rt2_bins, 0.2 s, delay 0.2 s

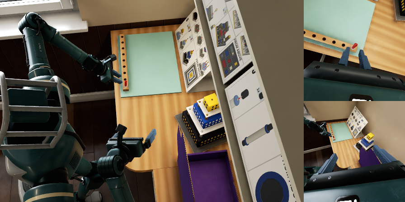R 364 -61 516, 46 69 -56, 89 -32 33, 110. L 340 449 109, 58 0 -82, 0 -100 0, 28. Base. Camera 329 -590 1623, 8 50 -86, 98 -19 -1

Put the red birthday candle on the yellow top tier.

0 128 128 128 128 128 128 0 130 127 124 128 128 128 189 128 128 128
